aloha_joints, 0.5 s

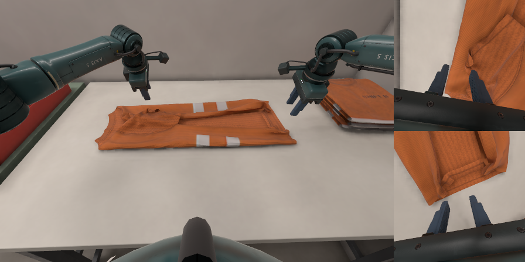R joints 110 46 -117 78 -81 68 -58, 590 -317 908, 24 1 -97, 97 -4 24, 39. L joints 90 24 -85 59 -106 76 -48, 677 182 913, 38 1 -92, -92 -9 -38, 39. Torso joints 309. Base. Head 0 43. Camera 112 0 1243, 73 0 -68, 0 -100 0
[1.568, 0.419, -1.488, 1.037, -1.856, 1.327, -0.838, 0.36, 1.914, 0.803, -2.041, 1.366, -1.405, 1.192, -1.020, 0.35, 0.309, 0.000, 0.000, 0.000, 0.001, 0.750]

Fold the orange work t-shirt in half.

[1.557, 0.403, -1.490, 1.078, -1.930, 1.327, -0.437, 0.36, 1.924, 0.863, -2.041, 1.435, -1.401, 1.174, -0.739, 0.35, 0.309, 0.000, 0.000, 0.000, 0.001, 0.748]
